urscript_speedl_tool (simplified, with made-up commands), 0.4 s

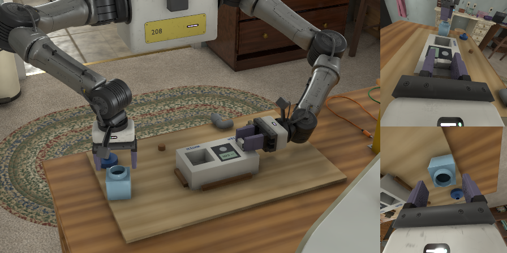R -181 774 1080, 0 100 0, -100 0 -8, 74. L 138 792 1203, -92 -2 -39, -39 0 92, 35. Base. Camera 883, 0 53 85, 100 0 0

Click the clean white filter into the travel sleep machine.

right: speedl(in_tool([-0.001, -0.003, 0.030, 0.00, 0.00, 0.00]), a=5)
right: rq_move(54)
left: speedl(in_tool([0.038, 0.004, -0.012, 0.00, 0.00, 0.00]), a=5)
left: rq_move(159)
set_base([0.000, 0.000, 0.000])
